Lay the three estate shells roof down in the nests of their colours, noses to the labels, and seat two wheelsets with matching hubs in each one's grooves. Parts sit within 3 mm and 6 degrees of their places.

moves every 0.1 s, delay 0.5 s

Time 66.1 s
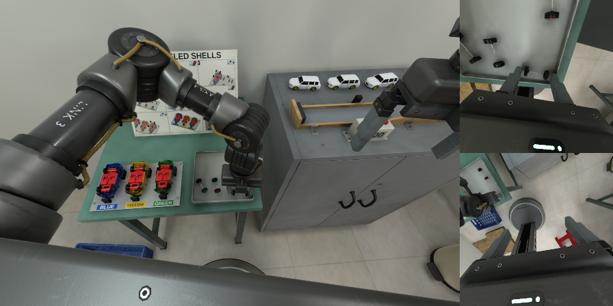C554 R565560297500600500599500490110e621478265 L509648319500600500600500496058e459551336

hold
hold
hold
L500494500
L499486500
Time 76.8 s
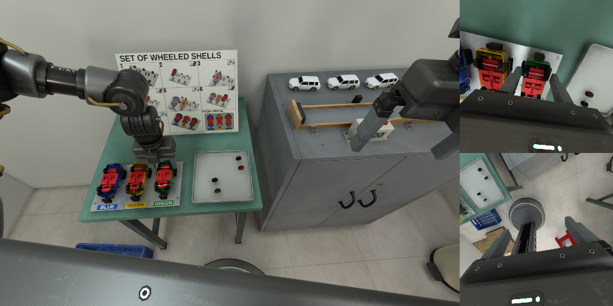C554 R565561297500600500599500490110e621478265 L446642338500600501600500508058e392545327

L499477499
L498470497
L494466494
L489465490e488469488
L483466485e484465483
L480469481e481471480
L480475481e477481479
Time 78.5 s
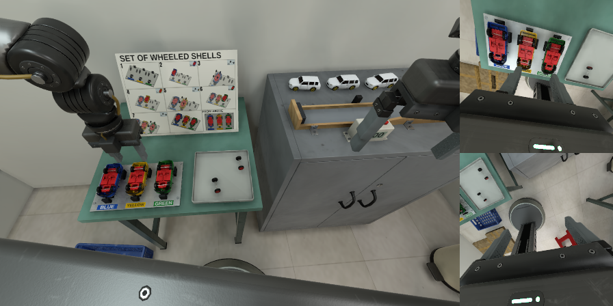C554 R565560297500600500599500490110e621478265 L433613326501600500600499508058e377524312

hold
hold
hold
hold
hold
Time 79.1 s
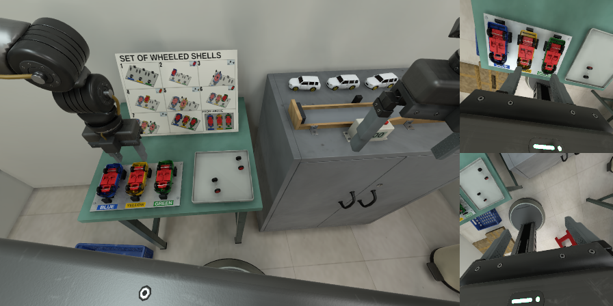C554 R565560297500600500599500490110e621478265 L433613326501600500600499508058e378524312

done
